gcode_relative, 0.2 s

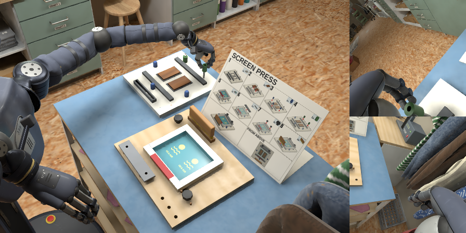R 362 -200 1199, 0 0 -100, 100 0 0, 96, tips 15 -12 123, 21 106 124, 4 106 125, -13 107 122, -28 104 102. L 600 661 951, 1 5 -100, -89 -46 -3, 14, tips 15 -33 124, 24 -62 125, 6 -61 125, -10 -43 56, -22 -41 51. Base. Camera 659 -585 1933, -10 68 -72, 99 15 0

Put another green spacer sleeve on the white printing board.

T2 G91 G1 X0.0 Y0.0 Z0.0 A0.0 B0.0 C0.0 S0.0
